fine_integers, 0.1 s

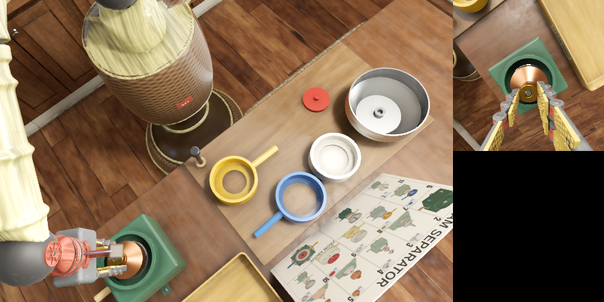R 569 -359 218, 0 1 -100, 91 -42 -1, 32. Camera 764 -96 939, -34 10 -94, 54 83 -11
56913,-35892,21808,-26387,-16891,7,3232

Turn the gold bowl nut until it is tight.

56788,-35713,21841,-29814,-9598,142,1971
